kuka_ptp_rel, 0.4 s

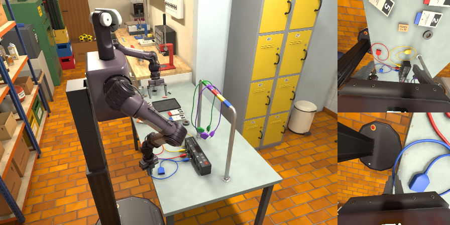R joints 48 14 -126 88 -40 -39 -128, 185 -46 778, 0 0 -100, 95 31 0, 5. L joints 63 88 -80 100 -68 17 12, 376 403 1067, 0 -37 -93, 100 1 0, 110. Torso joints 931. Base. Camera 26 -1089 1873, 23 82 -53, 96 -29 -3

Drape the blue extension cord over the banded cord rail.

R: PTP_REL {A1 5.06, A2 5.11, A3 5.34, A4 12.04, A5 -8.95, A6 -2.26, A7 8.49}
R: GRIP(0.4)
